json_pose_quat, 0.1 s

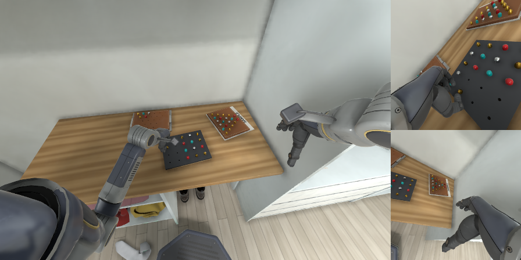R 390 -181 297, 0 0 -100, 100 2 0, 96, tips 15 -12 123, 21 106 124, 4 106 125, -13 107 122, -28 104 102. L 488 235 33, 0 0 -100, -100 -2 0, 12, tips 18 -28 107, 17 -66 108, 7 -44 74, -10 -40 66, -21 -39 59. Base. Camera 110 15 619, 65 13 -75, 19 -98 0
{"right": {"position": [0.390, -0.181, 0.297], "rotation": [0.002, -0.701, -0.713, -0.001], "gripper": 0.096, "thumb": [0.015, -0.012, 0.123], "index": [0.021, 0.106, 0.124], "middle": [0.004, 0.106, 0.125], "ring": [-0.013, 0.107, 0.122], "little": [-0.028, 0.104, 0.102]}, "left": {"position": [0.488, 0.235, 0.033], "rotation": [0.001, 0.713, -0.701, 0.002], "gripper": 0.012, "thumb": [0.018, -0.028, 0.107], "index": [0.017, -0.066, 0.108], "middle": [0.007, -0.044, 0.074], "ring": [-0.010, -0.040, 0.066], "little": [-0.021, -0.039, 0.059]}, "base": [0.000, 0.000, 0.000]}

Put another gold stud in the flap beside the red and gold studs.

{"left": {"position": [0.488, 0.237, 0.032], "gripper": 0.011, "thumb": [0.017, -0.028, 0.107], "index": [0.017, -0.065, 0.108]}}
